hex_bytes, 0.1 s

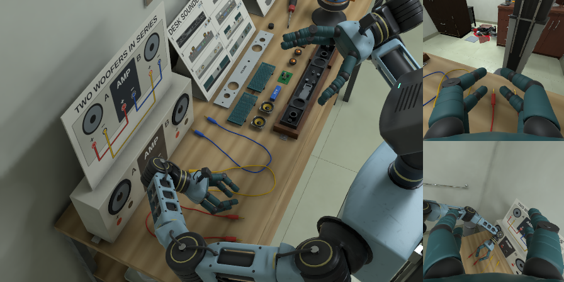R 176 648 636, -86 24 -45, -50 -35 79, 112, tips 19 -66 131, 19 66 131, -19 66 131, -19 -66 131. L 42 1145 632, 89 45 -9, -10 0 -100, 22, tips 19 19 131, 19 -19 131, -19 -19 131, -19 19 131. Base. Camera 1266, -1 81 58, 100 1 0

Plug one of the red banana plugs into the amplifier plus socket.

80080080080080080000080080080080080080080080080080080080077380084A800800800CD7800800800800800800800800800800800800800800800
